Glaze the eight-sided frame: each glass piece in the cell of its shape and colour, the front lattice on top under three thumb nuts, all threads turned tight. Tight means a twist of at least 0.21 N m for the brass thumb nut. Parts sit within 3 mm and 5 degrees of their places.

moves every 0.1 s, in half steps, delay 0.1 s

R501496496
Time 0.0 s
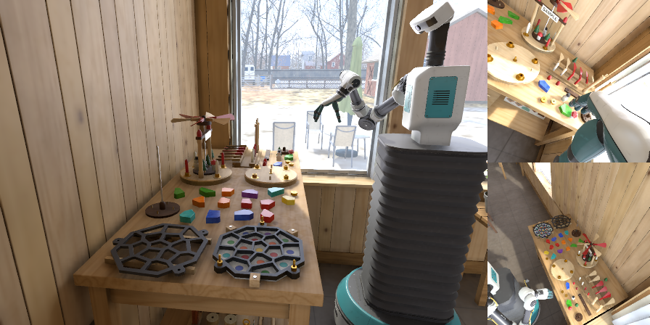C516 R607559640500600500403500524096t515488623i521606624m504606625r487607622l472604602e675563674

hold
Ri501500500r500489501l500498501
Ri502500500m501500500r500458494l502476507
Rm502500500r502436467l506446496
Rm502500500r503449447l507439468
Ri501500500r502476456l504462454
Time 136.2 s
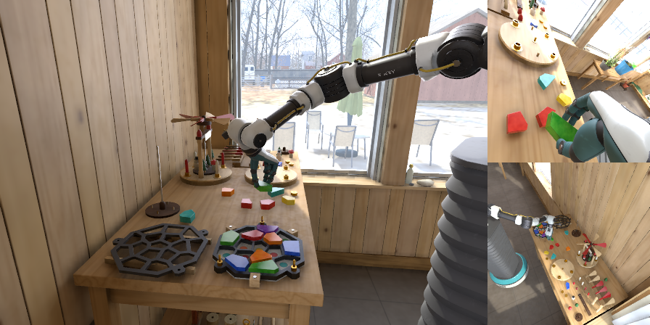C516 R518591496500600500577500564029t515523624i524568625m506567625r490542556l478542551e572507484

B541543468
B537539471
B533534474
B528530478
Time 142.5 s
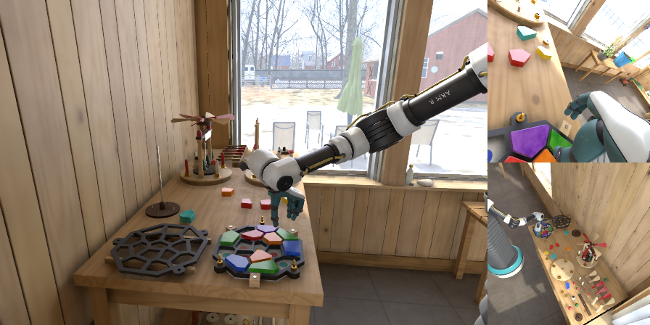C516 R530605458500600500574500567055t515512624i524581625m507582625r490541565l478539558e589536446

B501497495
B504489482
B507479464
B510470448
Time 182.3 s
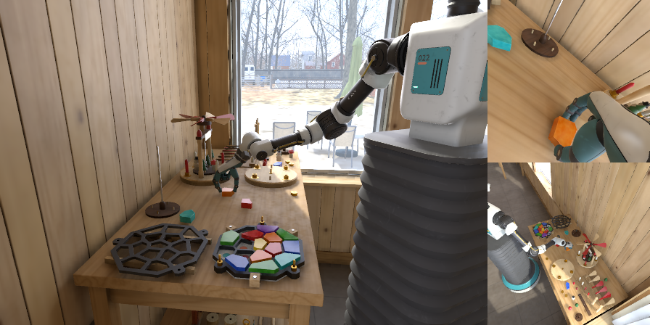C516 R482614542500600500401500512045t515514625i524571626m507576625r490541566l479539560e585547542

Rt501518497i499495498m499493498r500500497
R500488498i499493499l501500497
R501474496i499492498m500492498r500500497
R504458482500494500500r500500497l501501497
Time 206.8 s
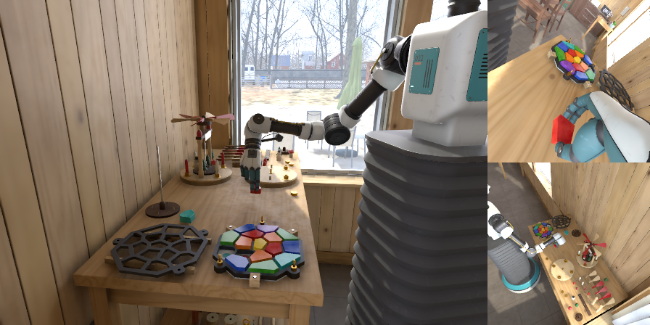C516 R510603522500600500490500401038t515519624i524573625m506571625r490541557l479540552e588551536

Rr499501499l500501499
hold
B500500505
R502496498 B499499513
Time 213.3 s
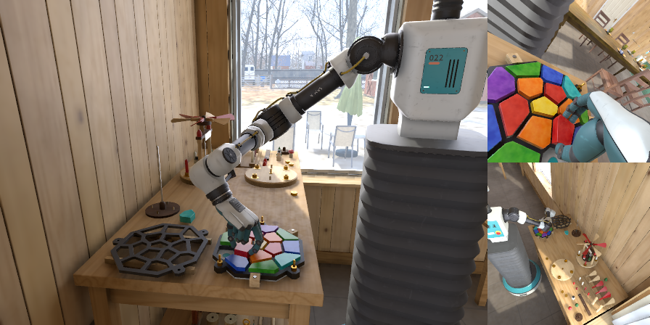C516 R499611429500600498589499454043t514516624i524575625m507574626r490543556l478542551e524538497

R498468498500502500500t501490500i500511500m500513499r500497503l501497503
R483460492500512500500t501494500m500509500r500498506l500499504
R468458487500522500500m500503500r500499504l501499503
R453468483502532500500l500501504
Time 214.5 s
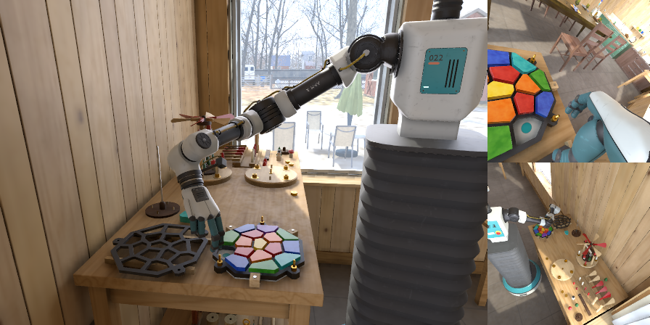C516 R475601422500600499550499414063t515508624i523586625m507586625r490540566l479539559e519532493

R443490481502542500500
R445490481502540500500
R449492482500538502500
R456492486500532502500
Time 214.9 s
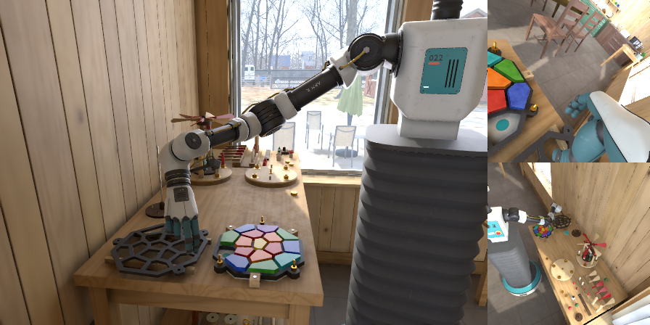C516 R464600418500600500525500403063t515508624i523586625m507586625r490540566l479539559e518533487

R468494489500524500500
R483494494500514500500
hold
hold
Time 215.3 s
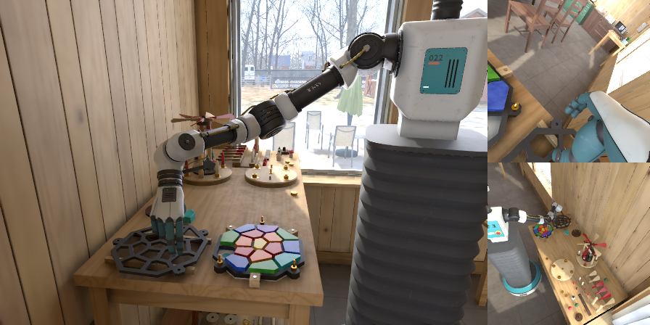C516 R458600416501600500511500401063t515508624i523586625m507586625r490540566l479539559e518534482

hold
B499500500
B492498500
B480495498
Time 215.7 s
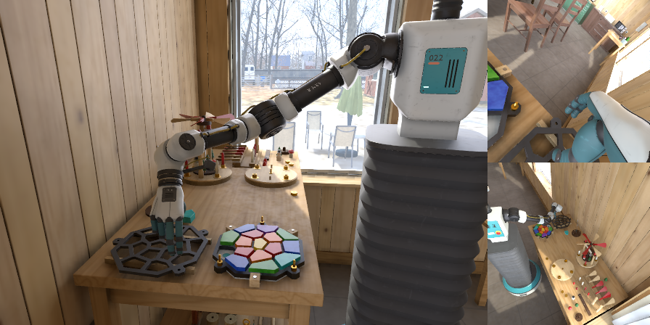C516 R458600416500600500511500401063t515508624i523586625m507586625r490540566l479539559e518534483

B470493497
B469493496
B476494497
hold
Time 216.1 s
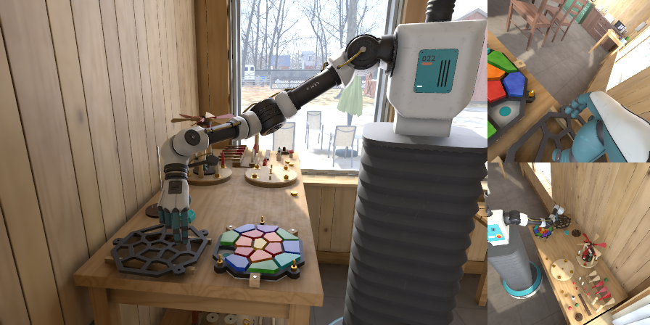C516 R459599431500600500510500401063t515508624i523586625m507586625r490540566l479539559e520533494

hold
hold
hold
hold
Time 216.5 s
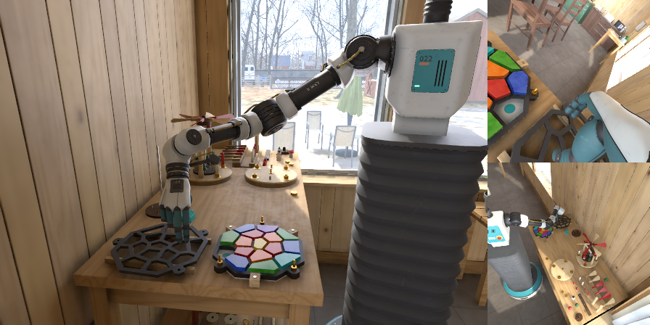C516 R460600429500600500510500401063t515508624i523586625m507586625r490540566l479539559e520534496

hold
hold
hold
hold
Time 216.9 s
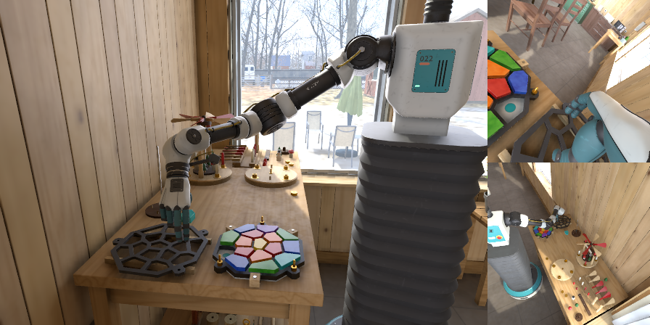C516 R459599431500600500510500401063t515508624i523586625m507586625r490540566l479539559e520533497

hold
hold
R503498507500508500500
R500498516500518500500
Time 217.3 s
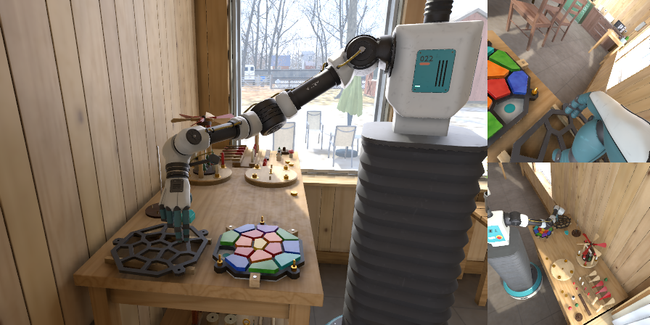C516 R460600431500600500510500400063t515508624i523586625m507586625r490540566l479539559e520534497

R499500531500528500500
R498500536500536500500
R497500540500542500500
R497500540500544502500
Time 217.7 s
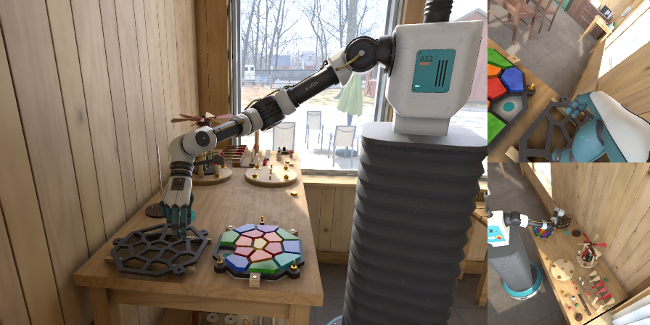C516 R459600437500600500487500401063t515508624i523586625m507586625r490540566l479539559e521530509

R497502540500544502500
R497502540500544500500
R497502540500544500500
R497502540500546500500
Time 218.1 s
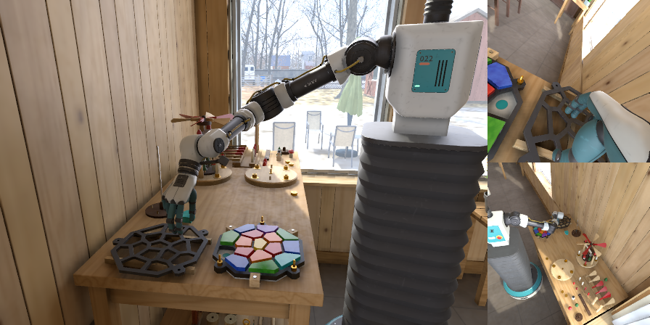C516 R457601444500600500463500407063t515508624i523586625m507586625r490540566l479539559e521525517

R497504540500544500500
R495504540500546500500
R496502538500544500500
R497502538500544500500
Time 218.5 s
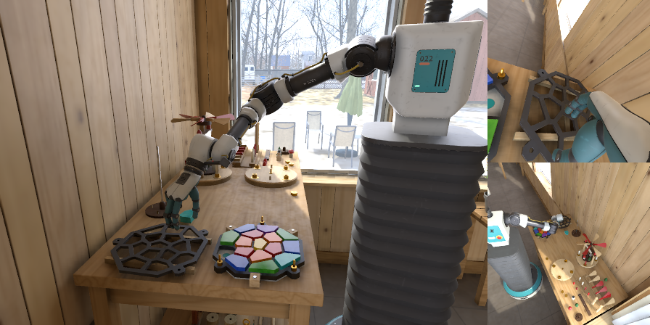C516 R456603452500600500438500422063t515508624i523586625m507586625r490540566l479539559e521521524

R497502538500544500500
R497502540500546500500
R497500540500546500500
R497500540500546500500
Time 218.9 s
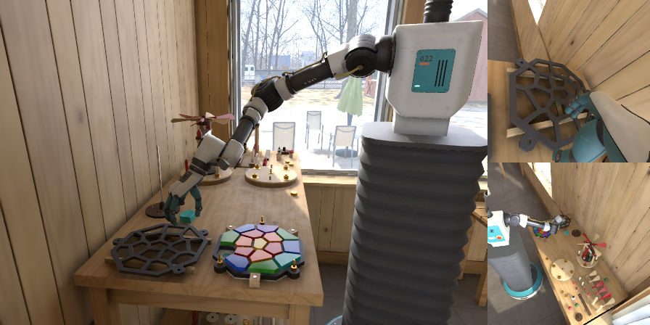C516 R455604460500600500416500446063t515508624i523586625m507586625r490540566l479539559e522518529

R497502540500544500500
R497502540500546500500
R495502540500544500500
R495502540500544500500
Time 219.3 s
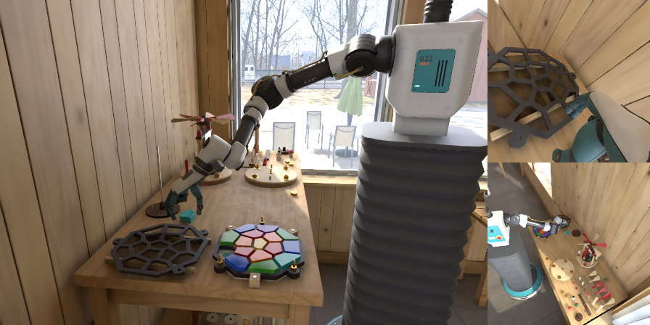C516 R454605467500600500405500469063t515508624i523586625m507586625r490540566l479539559e522516530

R497502542500544500500
R497502540500546500500
R497500540500546500500
R495502540500544500500
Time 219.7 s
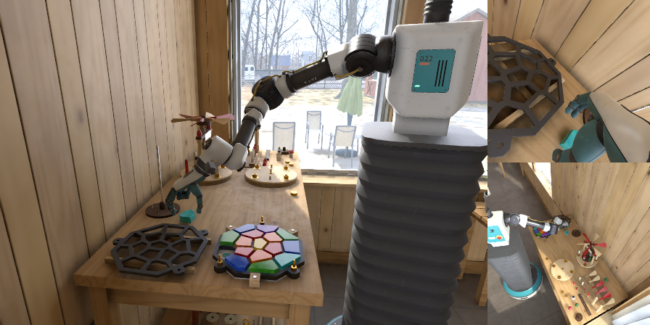C516 R453606475500600500400500498063t515508624i523586625m507586625r490540566l479539559e523517531

R495500540502544500500
R495502540502542500500
R498502536502540500500
R497500532500534500500
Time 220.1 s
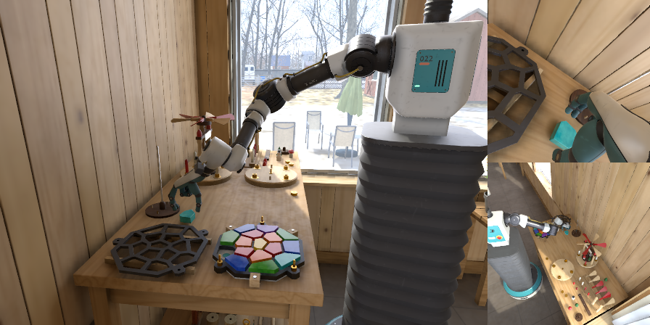C516 R451607483500600500404500529063t515508624i523586625m507586625r490540566l479539559e524521530

R499498522500526500500
R501498515500518500500
R503498507
hold
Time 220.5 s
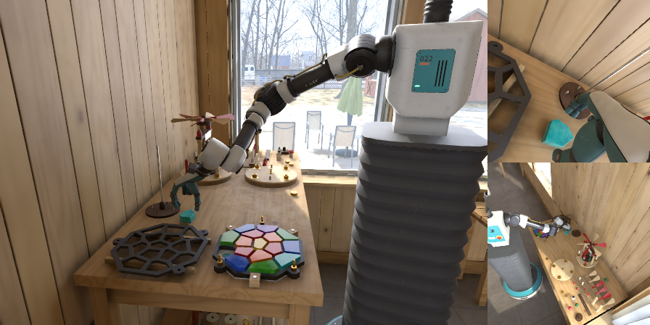C516 R451608487500600500409500541063t515508624i523586625m507586625r490540566l479539559e525522530

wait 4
R500494498
hold
R500494498
hold
hold
R502512500t500505500i500495500m500495500
R502528502
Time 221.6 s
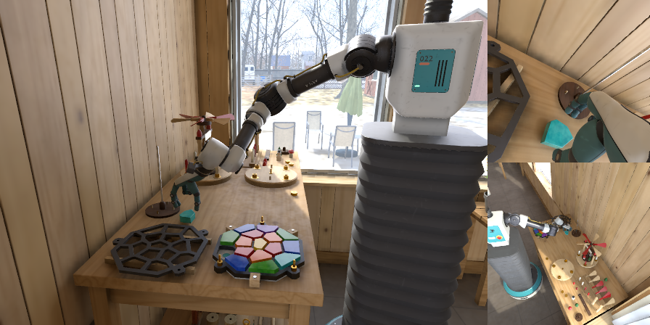C516 R451607487500600500409500541063t515508624i523585625m507586625r490540566l479539559e525522529

R502534502t500505500i500495500m500495500
R502526500t500504500i500495500m500495500
R502514498t500504500i500495500m500495500
Rt500504500i500495500m500495500
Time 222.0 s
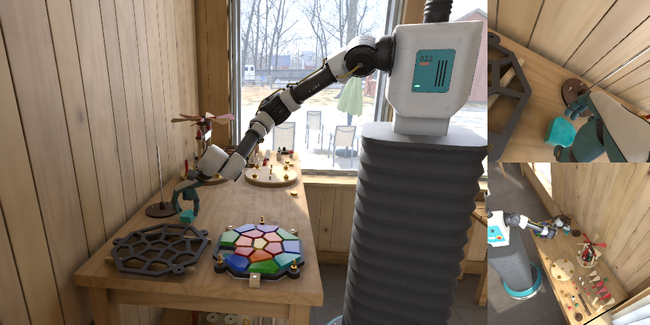C516 R451614487500600500409500541049t515514624i523578625m506578625r490540566l479539559e530532527

Rt500504500i500495500m500495500
Rt500504500i500495500m500495500
Rt500504500i500495500m500495500
Rt500502500i500499500m500499500
Rt500508499i500498500m500497499r500500499l500501499
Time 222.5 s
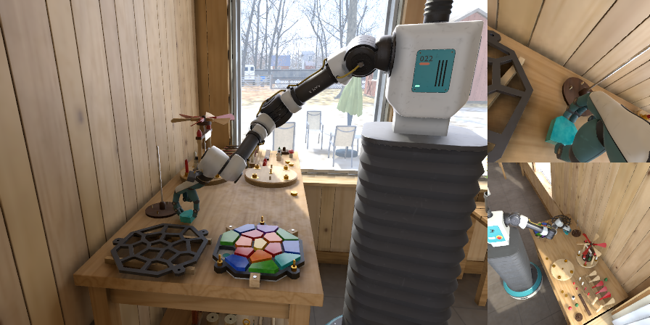C516 R450614487500600500409500541042t515516625i523573626m506573626r490540566l479539559e530532527

Rt501514498i500496499m500495498r500500497l500500497
Rt501515497i499494499m500494498l501500497
R502488498t501516497i499492498m499492498r500500497l501501497
R500474498r500500497l501501497
R500458490502492500500
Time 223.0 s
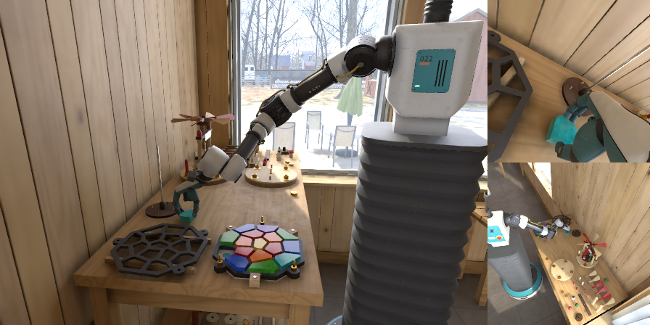C516 R450613487500600500409500541040t515519624i523573625m506573625r490540562l479540555e529530528

R503450478500482500500m500492498r500500497l500500498
R506454462500470500500
R509466453500462498500r500501497l500500498
R510480447500458498500
